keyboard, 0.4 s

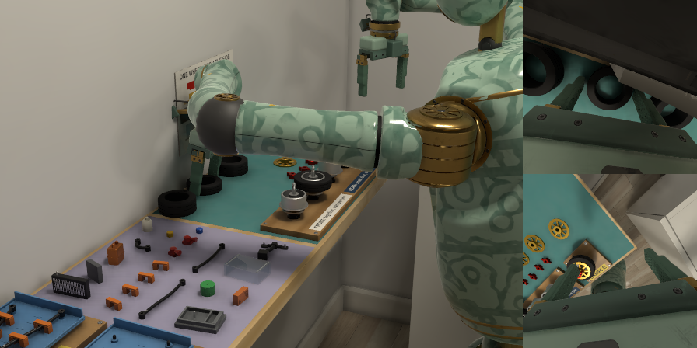R 275 428 1664, 0 100 0, 81 0 58, 110. L -122 539 1366, -17 98 6, 33 0 95, 82. Camera 558, -1 36 93, 100 1 0

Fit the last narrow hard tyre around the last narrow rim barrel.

L> x20
